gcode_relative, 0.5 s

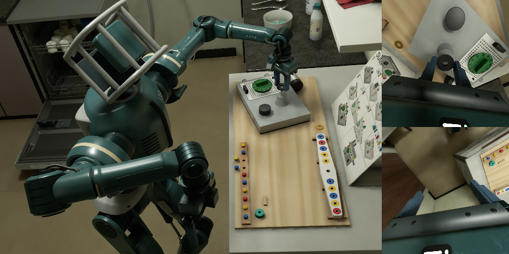R 382 -292 338, 0 0 -100, 0 100 0, 110. L 386 517 140, -1 0 -100, -85 52 0, 39. Base. Camera 709 -885 1236, -35 66 -66, 92 36 -13

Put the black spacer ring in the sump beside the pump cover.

T2 G91 G1 X-0.4 Y0.1 Z-13.0 A0.3 B-0.6 C0.0 S33.0
